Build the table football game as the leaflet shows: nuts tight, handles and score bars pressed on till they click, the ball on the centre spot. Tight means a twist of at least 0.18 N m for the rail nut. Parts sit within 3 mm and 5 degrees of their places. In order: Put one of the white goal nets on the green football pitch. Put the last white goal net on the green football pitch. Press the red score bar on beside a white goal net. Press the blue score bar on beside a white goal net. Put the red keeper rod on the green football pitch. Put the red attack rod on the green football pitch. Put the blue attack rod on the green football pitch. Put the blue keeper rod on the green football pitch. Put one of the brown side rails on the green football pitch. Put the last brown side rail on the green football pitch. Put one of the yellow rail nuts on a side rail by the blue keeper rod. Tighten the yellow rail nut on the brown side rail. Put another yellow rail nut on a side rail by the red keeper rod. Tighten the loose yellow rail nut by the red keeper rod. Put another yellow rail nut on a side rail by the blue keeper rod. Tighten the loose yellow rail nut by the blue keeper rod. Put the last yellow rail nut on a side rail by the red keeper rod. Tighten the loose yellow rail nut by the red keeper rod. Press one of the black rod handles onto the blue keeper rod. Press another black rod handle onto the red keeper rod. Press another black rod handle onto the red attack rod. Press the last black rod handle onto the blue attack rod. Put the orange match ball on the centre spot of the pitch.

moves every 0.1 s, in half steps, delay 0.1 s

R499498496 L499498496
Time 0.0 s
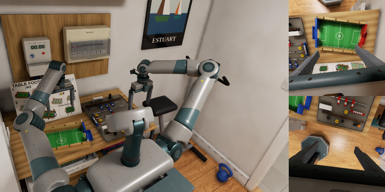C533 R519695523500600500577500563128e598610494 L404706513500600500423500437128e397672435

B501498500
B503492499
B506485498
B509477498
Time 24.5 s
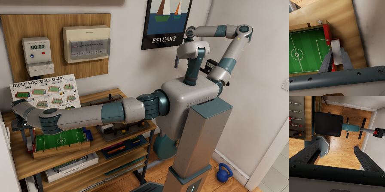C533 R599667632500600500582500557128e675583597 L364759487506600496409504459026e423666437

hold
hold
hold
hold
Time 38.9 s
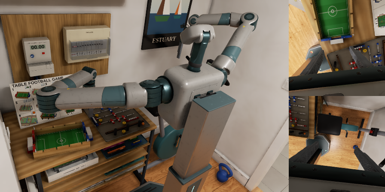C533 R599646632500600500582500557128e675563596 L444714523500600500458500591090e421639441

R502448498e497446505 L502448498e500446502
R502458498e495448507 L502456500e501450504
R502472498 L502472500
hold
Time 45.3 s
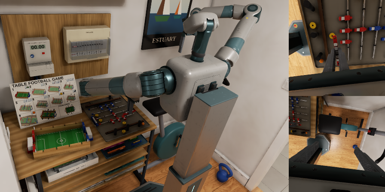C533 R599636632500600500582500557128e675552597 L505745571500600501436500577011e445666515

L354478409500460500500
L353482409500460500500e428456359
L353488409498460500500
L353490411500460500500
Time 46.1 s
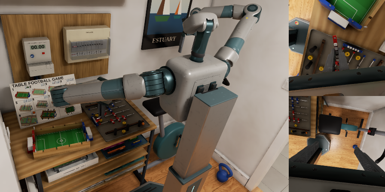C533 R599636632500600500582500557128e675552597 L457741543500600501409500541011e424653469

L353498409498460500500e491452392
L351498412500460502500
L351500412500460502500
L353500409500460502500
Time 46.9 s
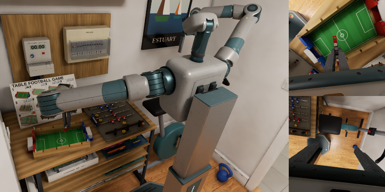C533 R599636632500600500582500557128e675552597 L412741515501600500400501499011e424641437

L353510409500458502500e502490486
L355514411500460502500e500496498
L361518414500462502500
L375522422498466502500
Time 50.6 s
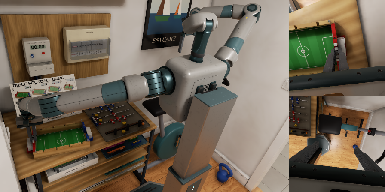C533 R599636632500600500582500557128e675552597 L369753489500600501409500458011e424644438

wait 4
L502496500
L502498500500500500514
L502498500500500500512
hold
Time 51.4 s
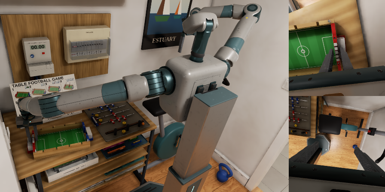C533 R599636632500600500582500557128e675552597 L369752489500600501409500458025e424644438

hold
hold
hold
L504480497
L504460497
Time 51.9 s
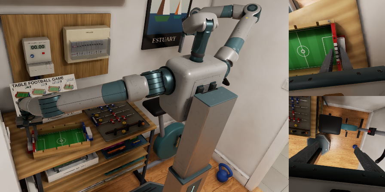C533 R599636632500600500582500557128e675552597 L369753489500600501409500458023e424645438

L502428500
L504404501
L511398508500494500500
L523406517500486500500
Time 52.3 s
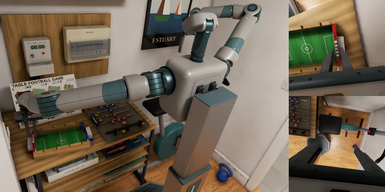C533 R599636632500600500582500557128e675552597 L369741489500600501409500458023e424640434

L551426541500470498500
L577446569500454498500e496480503
L603470591500438498500e493492519
L617490605500430498540
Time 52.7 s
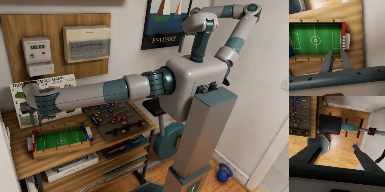C533 R599636632500600500582500557128e675552597 L375731495500600501416500446023e424635431

L626508610500424498540
L628518612500422498540
L628528612502422498540
L628534612502422498540
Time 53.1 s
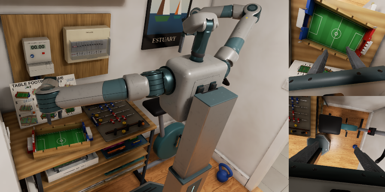C533 R599636632500600500582500557128e675551597 L397731515500600500449500414079e423637437

L627538612502422498530e495546588
L626542610500422498500e499550597
L624548610500424500500e504556605
L624552608500424500500e513564609
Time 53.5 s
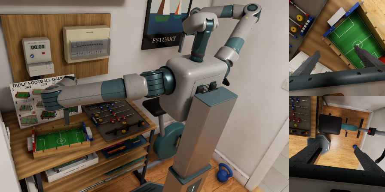C533 R599636632500600500582500557128e675551597 L417738533500600500491500400124e422644450

L622558607502426500500e519568612
L617560605502428500500
L608564595502434500500
L596564582502442498500
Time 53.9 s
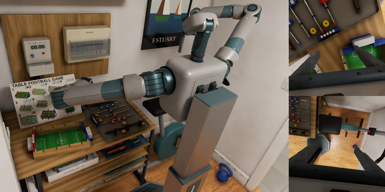C533 R599636632500600500582500557128e675552597 L436748551500600500532500405124e425655468

L570556560502458500500
L546546537502472500500
L523528519
hold
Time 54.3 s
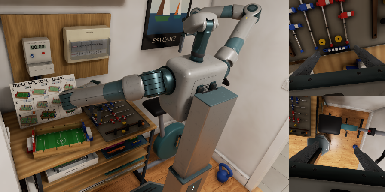C533 R599636632500600500582500557128e675552596 L447757561500600500553500415124e430665480

hold
L500500500500500500500
hold
hold
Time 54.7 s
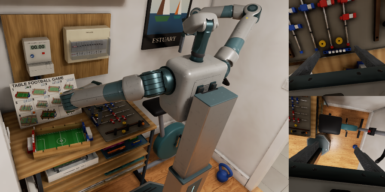C533 R599636632500600500582500557128e675552596 L448758562500600501554501416124e431666481

hold
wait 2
L499498494
hold
hold
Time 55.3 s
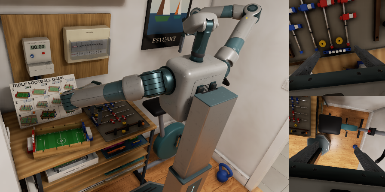C533 R599636632500600500582500557128e675552596 L448758562500600501554500416124e431666481

L500498498
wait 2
L502506500
L502514502
L504526501
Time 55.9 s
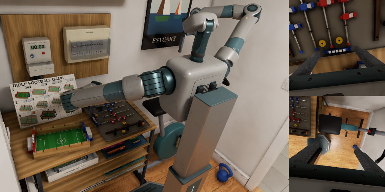C533 R599636632500600500582500557128e675552596 L448759562500600501554500416124e431666481

L502530500
L502530498
L500524498
L500516500
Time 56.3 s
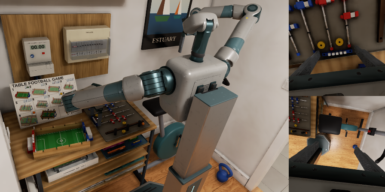C533 R599636632500600500582500557128e675552596 L448764562500600500555500416124e433669482

hold
hold
L502498498500500500460
L502498498500500500460
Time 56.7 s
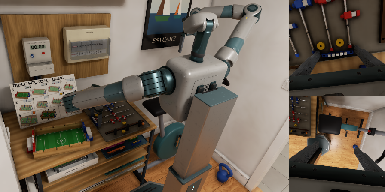C533 R599636632500600500582500557128e675552596 L448765562500600501554500416124e433670483

L502498498500500500460
L500498498500500500490
L500498498500500500490
L500498498500500500490
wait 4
L502482498e495486505
L501462496
L498426486500502500500
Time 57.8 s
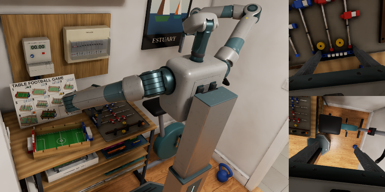C533 R599636632500600500582500557128e675552596 L448765562500600500554500416112e433669483

L495400468500504500500
L488390433500506500500
L483396399500510500500
L477424366498514498500
